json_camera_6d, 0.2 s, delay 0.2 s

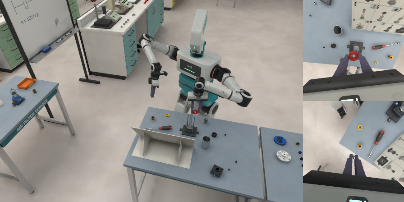R 6 -46 1765, -11 77 63, 18 64 -75, 9. L 313 71 1583, 3 72 69, -100 0 4, 40. Base. Camera 1348, -3 -76 -65
{"right": {"position": [0.006, -0.046, 1.765], "rotation": [0.978, -0.030, 0.205, 0.176, 0.642, -0.746], "gripper": 0.009}, "left": {"position": [0.313, 0.071, 1.583], "rotation": [-0.027, 0.690, -0.723, -0.999, 0.003, 0.040], "gripper": 0.040}, "base": [0.000, 0.000, 0.000]}

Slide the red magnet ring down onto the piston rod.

{"right": {"position": [0.006, -0.046, 1.764], "rotation": [0.978, -0.029, 0.205, 0.176, 0.641, -0.747], "gripper": 0.000}, "left": {"position": [0.303, 0.045, 1.616], "rotation": [-0.266, 0.688, -0.676, -0.963, -0.161, 0.215], "gripper": 0.001}, "base": [0.000, 0.000, 0.000]}
